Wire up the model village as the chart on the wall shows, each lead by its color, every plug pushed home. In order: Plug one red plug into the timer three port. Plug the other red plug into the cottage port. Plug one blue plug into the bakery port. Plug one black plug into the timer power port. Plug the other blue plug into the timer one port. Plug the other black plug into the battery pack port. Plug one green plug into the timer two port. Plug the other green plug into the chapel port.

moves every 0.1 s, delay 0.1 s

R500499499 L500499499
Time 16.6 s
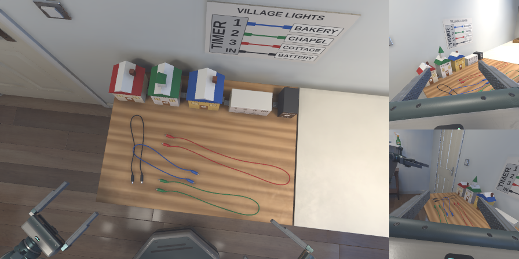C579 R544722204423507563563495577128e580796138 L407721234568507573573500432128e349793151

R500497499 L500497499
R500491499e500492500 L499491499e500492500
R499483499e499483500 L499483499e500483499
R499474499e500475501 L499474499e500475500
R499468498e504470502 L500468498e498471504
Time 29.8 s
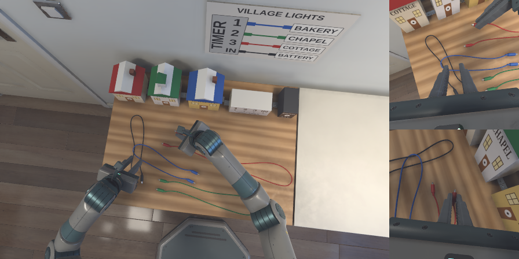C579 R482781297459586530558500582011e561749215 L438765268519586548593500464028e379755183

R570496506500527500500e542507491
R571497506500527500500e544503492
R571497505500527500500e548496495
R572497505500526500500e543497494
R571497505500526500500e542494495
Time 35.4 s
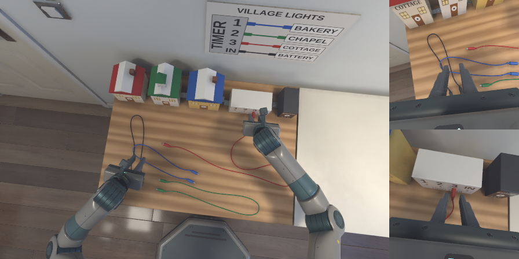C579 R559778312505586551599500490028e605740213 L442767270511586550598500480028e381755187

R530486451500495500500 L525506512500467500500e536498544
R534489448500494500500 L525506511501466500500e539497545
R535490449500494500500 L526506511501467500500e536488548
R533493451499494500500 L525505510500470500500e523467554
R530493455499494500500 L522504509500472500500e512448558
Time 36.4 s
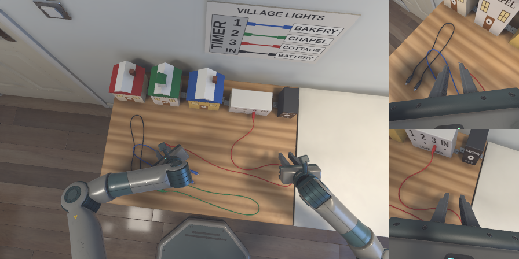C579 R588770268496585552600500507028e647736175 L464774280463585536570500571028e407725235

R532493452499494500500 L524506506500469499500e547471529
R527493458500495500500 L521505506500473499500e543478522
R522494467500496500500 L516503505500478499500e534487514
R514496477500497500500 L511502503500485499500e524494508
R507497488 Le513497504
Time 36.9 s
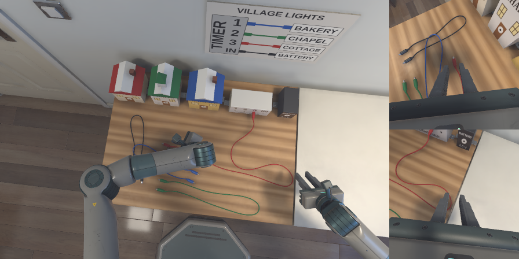C579 R599768253493585551599500514028e659727157 L472776283452585520539500592028e422716243

hold
hold
R499499499
hold
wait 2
R498499499 L498500499
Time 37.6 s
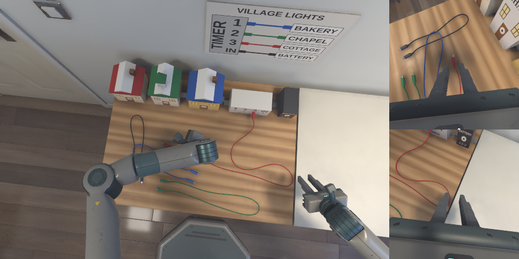C579 R600767251492586551599500515028e662724154 L473776283452586518536500593028e424715244

hold
hold
hold
L495505500500500500497e499497501
L491512502500500500497e496491502
L486520504e493486503
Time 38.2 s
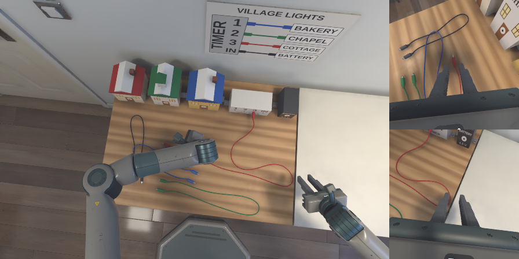C579 R600767251492586551599500515028e661724154 L473777283452586518536500593025e424715244

L484525504e492491501
L484526504e493499499
L485523504
L488518503
L491512502
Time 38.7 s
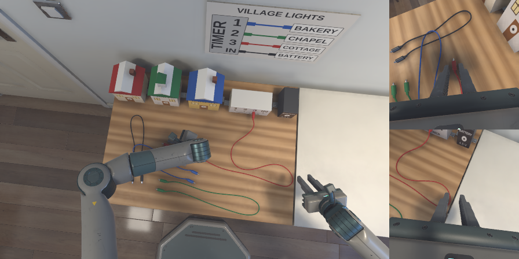C579 R600768251492586551599500515028e661724154 L467787285452586518536500593025e421712244

L495507501
hold
hold
L499499499500500500475
hold
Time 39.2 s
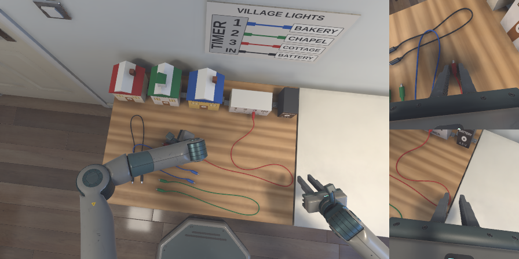C579 R600767251492586551599500515028e661724154 L465791286452586518536500593025e419714244

hold
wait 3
L499492499501502500500
L498484501501505500500
L491476506500511500500
L483473513500518500500
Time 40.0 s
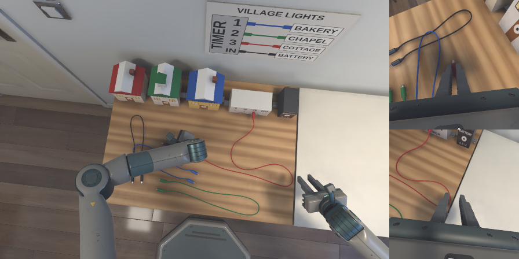C579 R600767251492586551599500515028e661724154 L464789286452585520538500593011e418713244

L473477521500524500500
L466482527500528500500
L461488530500530500500
L458491532500532500500
L458494532500532500500
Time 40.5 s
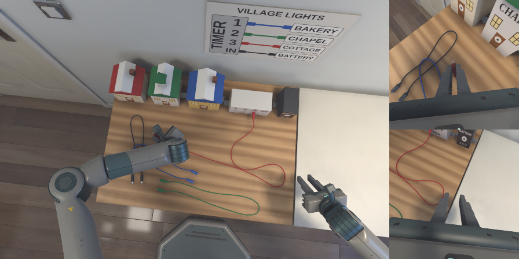C579 R600767251492586551599500515028e661724154 L453780295461585535567500574011e402703240

L458495532500532499500e451483474
R499499499 L458496531500532499500e455484473
L459496532501532499500e458486472
L460497533501532500500e465487475
L463500534501532500500
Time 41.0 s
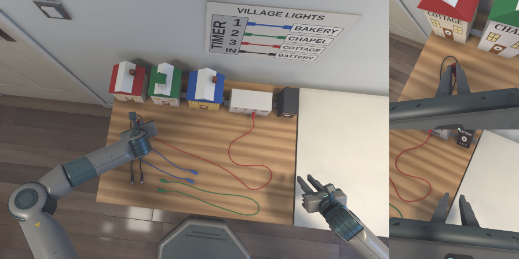C579 R600767251492586551599500515028e661724154 L435778310482586548594500534011e381696229

L469503534501529500500
L477506532500524499500
L488508527501517499500
L495508520501511500500
L500505511
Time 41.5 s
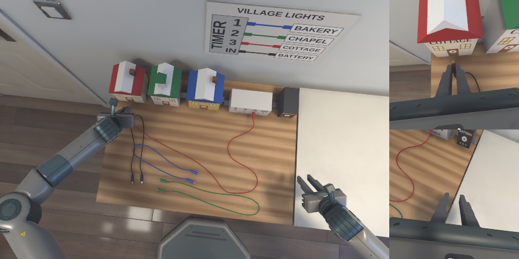C579 R600767251492586551599500515028e661724154 L423780324503586551600500494011e374693224

hold
hold
L500499499
hold
hold
hold
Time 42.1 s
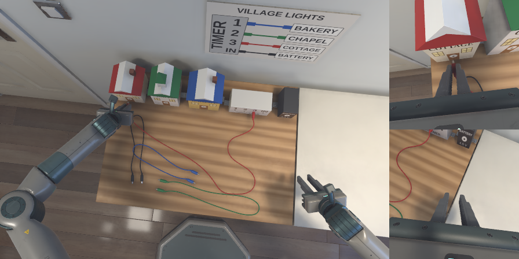C579 R600767251492586551599500515028e661724154 L423782327505585552599500489011e376695225

hold
L501499499
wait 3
L501499502500501500500
L501499505
L502499507
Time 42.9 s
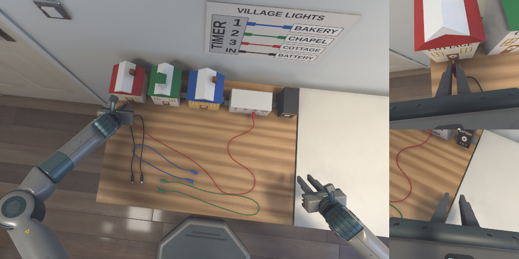C579 R600767251492586551599500515028e661724154 L423782327505586552599500489011e376695225

L501499507
L501498506
L501498507
L501498508501500499500
L502497509
